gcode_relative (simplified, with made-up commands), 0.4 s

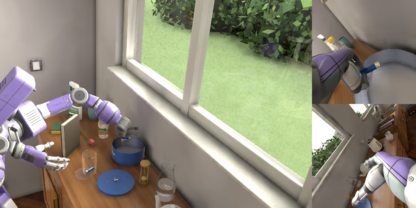R 451 -23 431, 30 91 -28, 91 -37 -21, 96, tips 15 -12 123, 21 106 124, 4 106 125, -13 107 122. L 408 627 113, -6 9 -99, 60 -79 -10, 5, tips 17 -33 106, 18 -60 108, 7 -45 63, -10 -43 56. Camera 1173 -883 1222, -31 84 -45, 92 38 8

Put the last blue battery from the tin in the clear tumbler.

T2 G91 G1 X-16.5 Y-49.6 Z63.5 A-6.0 B7.5 C-2.9 S0.0
